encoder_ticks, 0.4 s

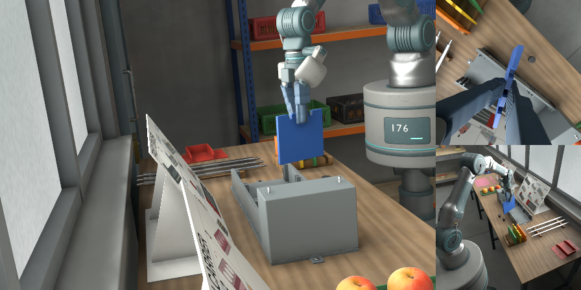R joints 16 42 82 0 53 14, 651 -183 1049, 5 -1 -100, 51 86 2, 7. Torso joints 272. Base. Camera 1940 301 1343, -84 -48 -24, -47 87 -11
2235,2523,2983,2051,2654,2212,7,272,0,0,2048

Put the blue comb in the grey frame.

2236,2520,2986,2051,2653,2211,0,272,104,43,2048
